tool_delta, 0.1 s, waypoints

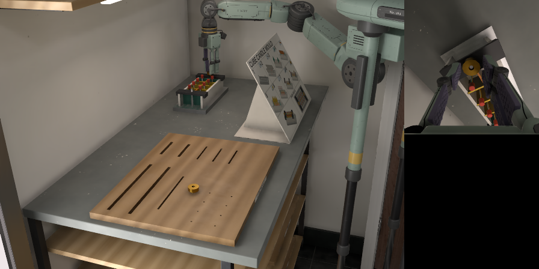R 15 585 1923, 0 100 0, 63 0 -77, 35. Base. Camera 690, -1 42 91, 100 3 0

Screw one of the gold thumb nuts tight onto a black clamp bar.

R500500500500500422500 B500500500
